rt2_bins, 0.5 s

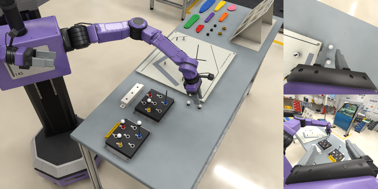R 302 107 1195, 22 94 -25, 91 -11 40, 94. L 447 720 860, 26 26 -93, 72 -70 0, 31. Base. Camera 1157 154 1869, -62 23 -75, 36 93 0

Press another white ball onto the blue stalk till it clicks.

0 128 128 128 128 128 128 0 134 133 107 128 128 128 171 128 128 128
